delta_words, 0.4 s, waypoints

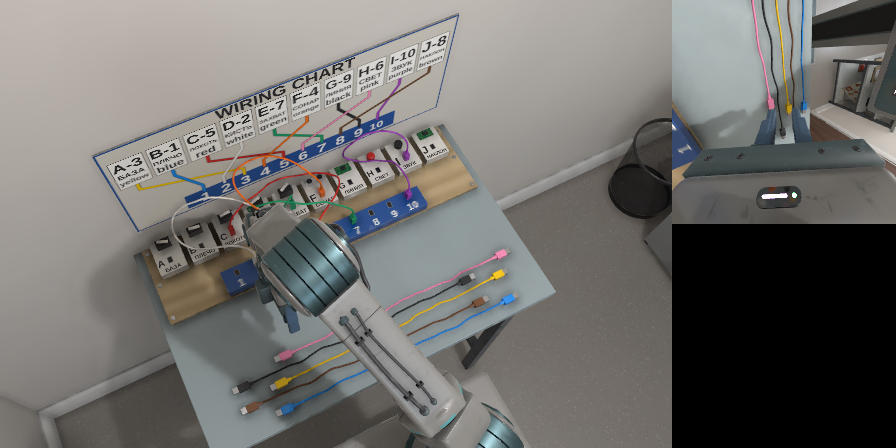R -75 1235 386, 15 87 -46, 38 -48 -79, 22. Base. Camera 1358, 1 90 43, 100 -1 0

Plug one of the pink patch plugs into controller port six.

R left 1 down 27 near 28 tipnear 5 cw 10 tipleft 21 B500500500
